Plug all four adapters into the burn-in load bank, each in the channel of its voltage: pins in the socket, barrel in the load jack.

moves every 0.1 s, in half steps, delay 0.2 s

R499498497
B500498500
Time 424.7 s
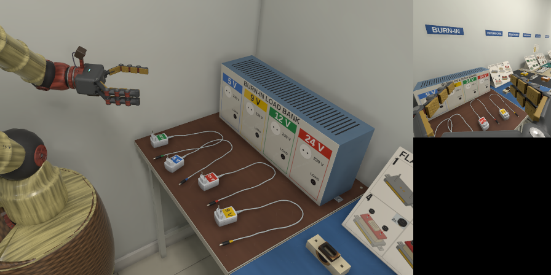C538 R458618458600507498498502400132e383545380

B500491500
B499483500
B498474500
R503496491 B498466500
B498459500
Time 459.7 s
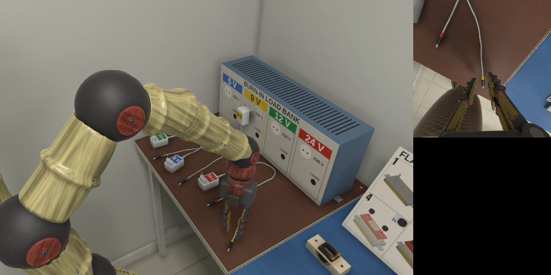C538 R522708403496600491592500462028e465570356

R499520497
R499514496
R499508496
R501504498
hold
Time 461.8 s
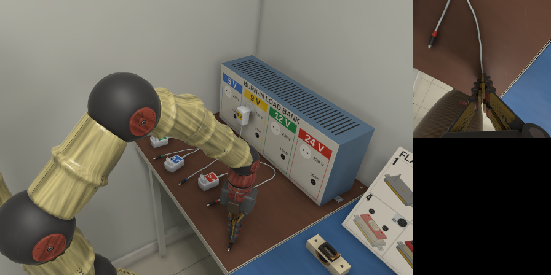C538 R522713404496600491592500461000e467572357

R501476498
R501488498
R501494498
hold
hold
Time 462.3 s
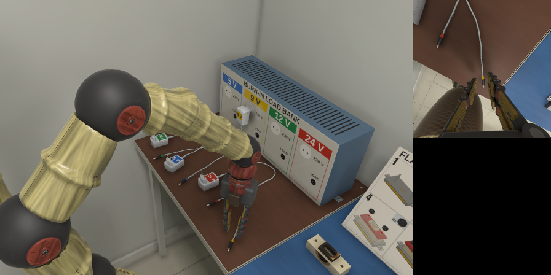C538 R523706404496600491592500461028e465570355

R499504496500502500500
R499512496
R499520497501502498500
R501524498
R499524497500502500500
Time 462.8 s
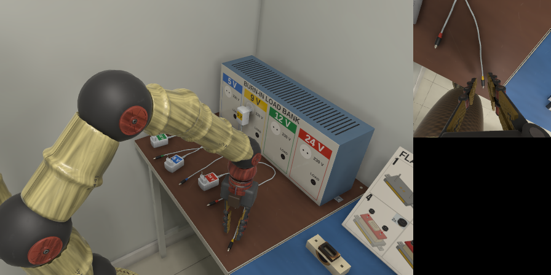C538 R523709403496600491592500460028e466571356

R501522498
R499516497
R499508496
hold
R499498497
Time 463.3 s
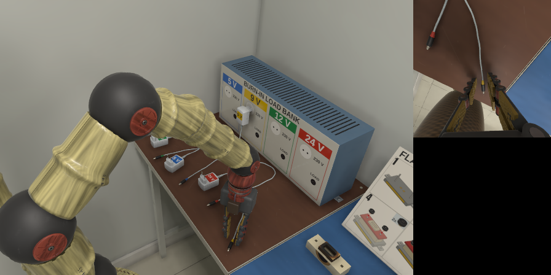C538 R523715403496599491591500459028e469573359

R499498497503500499472
hold
R501496498500500500500
hold
hold
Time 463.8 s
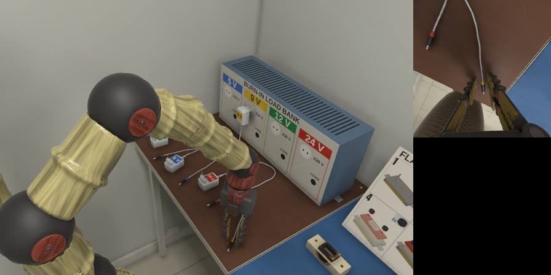C538 R523715403496600492591500459028e469573358

R499498497
hold
hold
hold
hold
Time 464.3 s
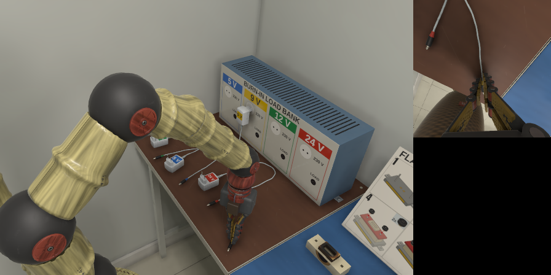C538 R523715403496600491591500459000e469573358

hold
hold
R499490497500500500528
R499480497
R499468497
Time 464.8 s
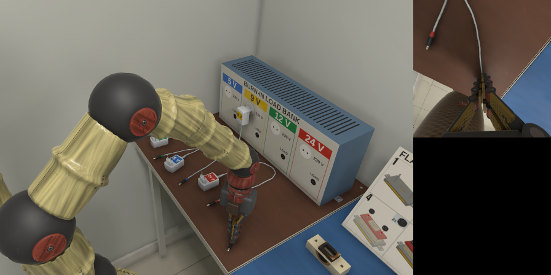C538 R523715403496600491591500459000e469573358

R501460498
R501464498
R501474498
hold
hold
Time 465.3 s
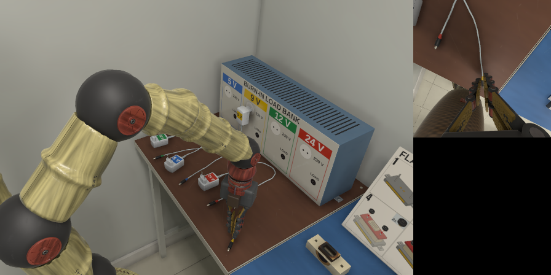C538 R523707403496600492591500459010e465570356

hold
R499496497
hold
hold
R500504494
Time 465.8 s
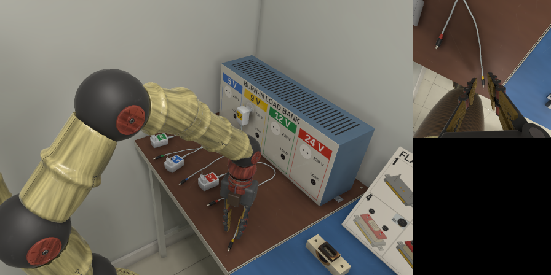C538 R523706403496600491591500459028e465570355

R499514491
R498526489
R496534488500498500500
R496536488
R497530490
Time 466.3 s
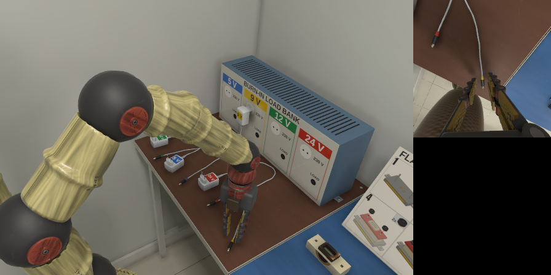C538 R522711402496600491591500459028e466571356

R498520495
R499512497
hold
R498506499500498500472
R498506499
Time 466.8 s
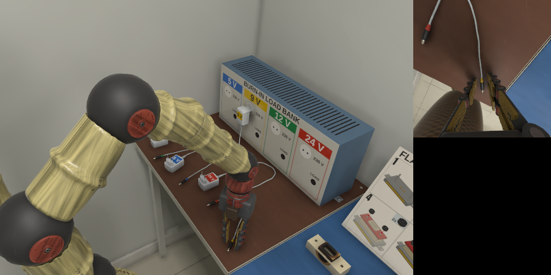C538 R522716401497600491592499460028e468573358

R498506499501500503500
hold
hold
hold
hold
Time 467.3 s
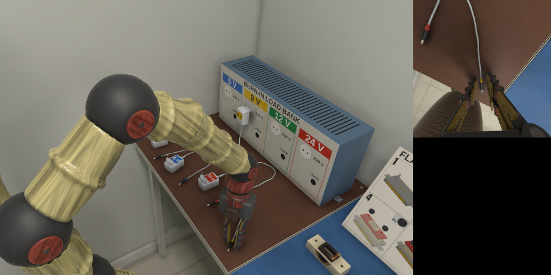C538 R523717401498600492592499460017e468573358

hold
hold
hold
hold
hold
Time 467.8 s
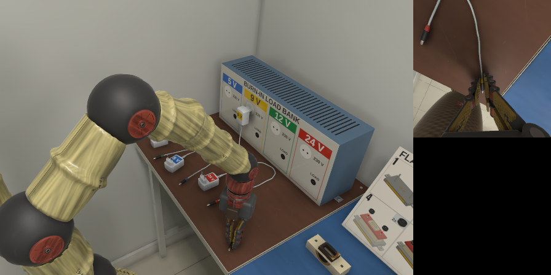C538 R522717401497600492592499460010e468573358

R494494498
R494484498499498502500
R499464502502490501500
R504448508504478501500
R504440525506458502500
R506440547508436503500
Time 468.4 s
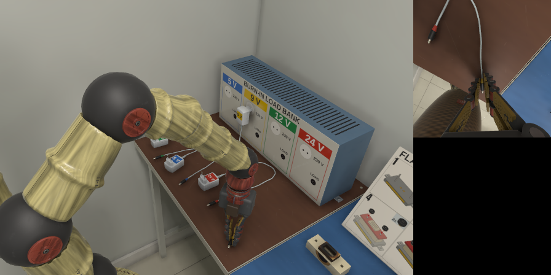C538 R522712402497600493594500465010e467571356

R502446571508422503500
R500454587510418502500
R496464600511422500500
R492470605511426500500
R491478607511430500500
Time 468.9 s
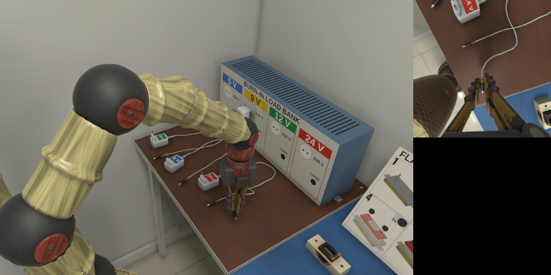C538 R523698422499600499594502535009e464569359

R495482609510434497500
R495488609510436497500
R496490611510438497500
R498492610510438495500
R503496610509436493500
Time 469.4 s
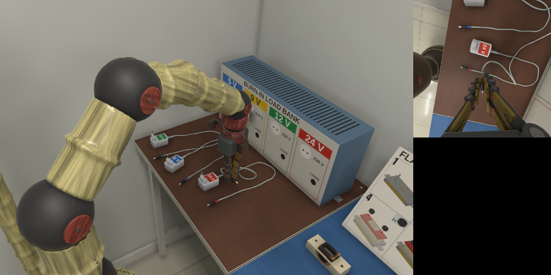C538 R521694453499600505555497584009e469573373

R507498609509434493500
R514502607509434493500
R526504605510430489500
R533506601511424487500
R545508588509428486500
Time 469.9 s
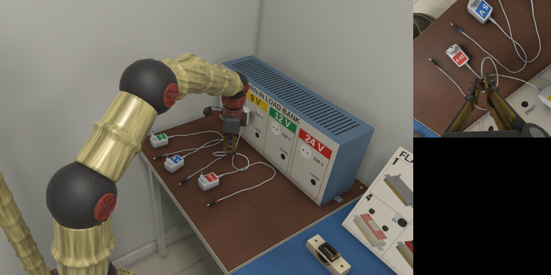C538 R524695483501599511494489599009e475583391

R554510573509436488500
R557512555507456492500
R554510539506476494500
R539506521503490497500
R524502509
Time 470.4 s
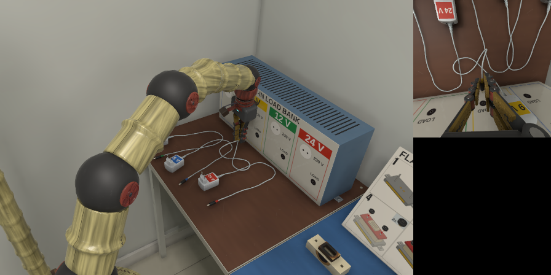C538 R537698502501599517447487584010e484596404

R512500502
hold
hold
hold
R505496498
R510496502
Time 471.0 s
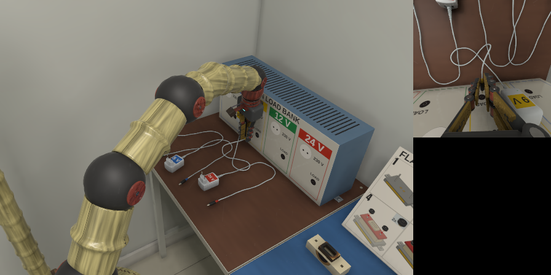C538 R540699504502598517446486583010e486598406

R512496502503502499500
R512498502
R508500501
R506502500
R506502500
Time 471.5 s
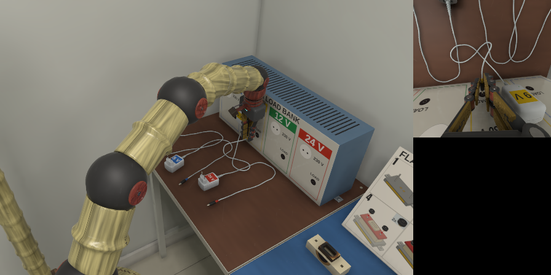C538 R543699505502598518447486583010e487599406

R508500503
R506500502
R506498500
R509490499502500494500
R508488501506500489500
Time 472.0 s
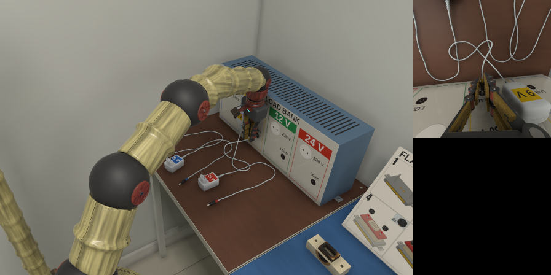C538 R544701506502598518446486583010e488602408

R506486500
hold
hold
hold
R508490501
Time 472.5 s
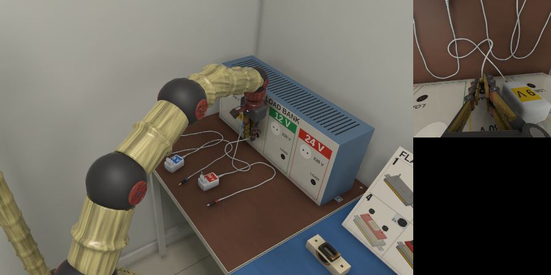C538 R545700506506598520446486583010e487600407

R511490504
R515490505
R515490505
R511492504
hold
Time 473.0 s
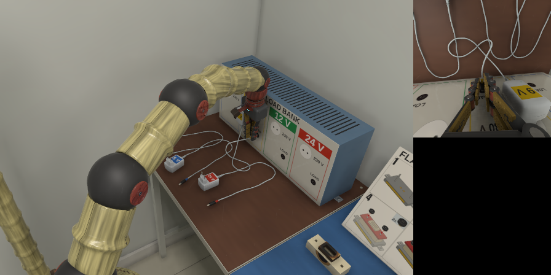C538 R546700507505598520446486583010e488602408

R501492498
R496494494
hold
R496494492
hold
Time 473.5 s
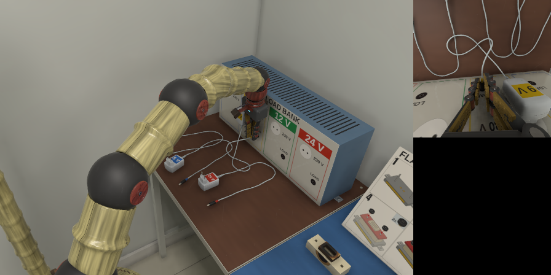C538 R547700507507598521446486583010e488601407

hold
R503494497
R508496501500500500500
hold
hold
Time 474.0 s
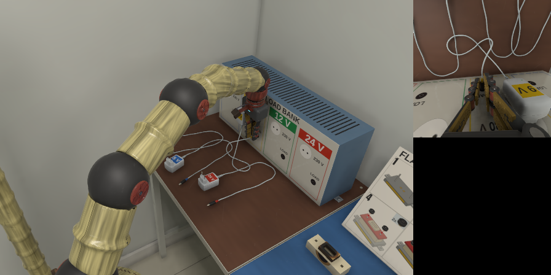C538 R547700507507598521446486583010e488601407

R504494499
R501494498500500500514
hold
hold
hold
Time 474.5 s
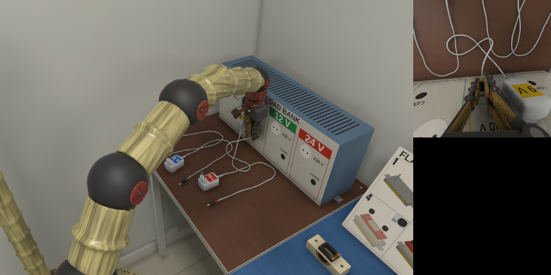C538 R547700507507598521446486583010e488601407

hold
hold
R501496498
hold
R501494498
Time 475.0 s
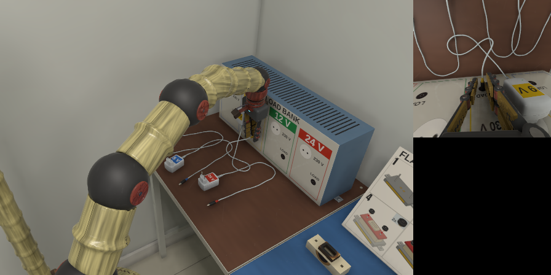C538 R547700507507598521446486583023e488601407

R496488494
R489478490
R474466478500498500500
R459458466499496497540
R445456452493486491500
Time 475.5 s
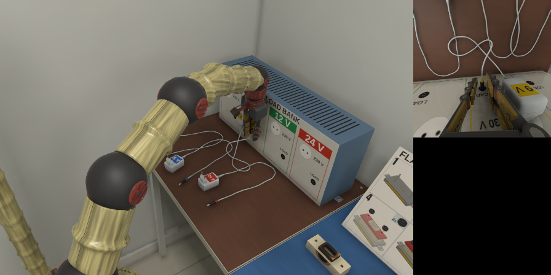C538 R545698506507598521446486583024e487599406

R433460444483472481500
R427464437471454468500
R426468433462438459500
R428472429454430456500
R430478428451428454500
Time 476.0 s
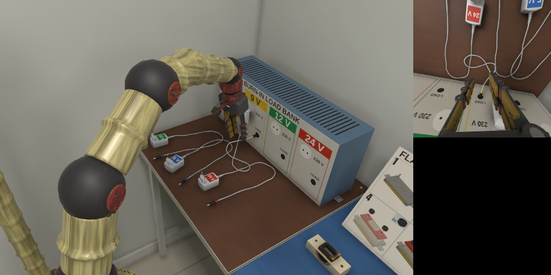C538 R529688493521597510425509565042e473585396

R432484429450428456500
R434490429450428456500
R438496431447428458500
R441502434445428457500
R445508440447428458500
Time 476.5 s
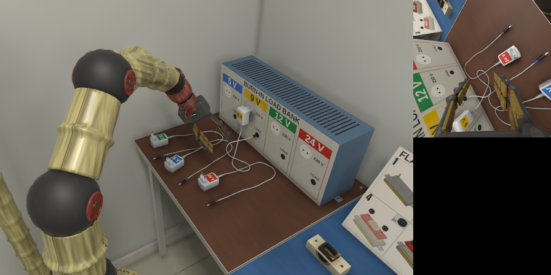C538 R510684474558582498418557492064e453576386

R448514445447428459500
R453520449445430459500
R458526453445430459500
R463536461447430459500
R470542466447430459500
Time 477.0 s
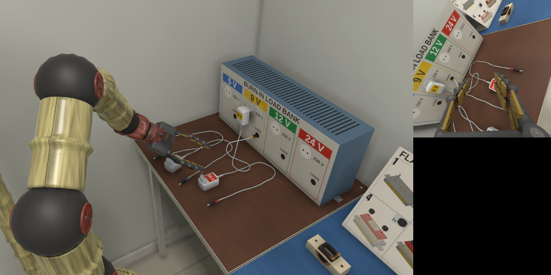C538 R495689458584552515482553417064e440574377

R478550473448434462500
R485554482451440465500
R491546490463454474500
R494532494476470485500
R497514497488484493500
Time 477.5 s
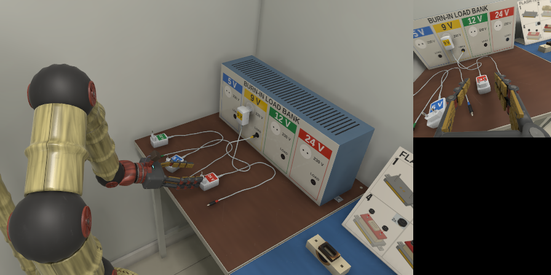C538 R489702452581538544545506411064e437580379

hold
hold
R508502501
R518510504
R528520510
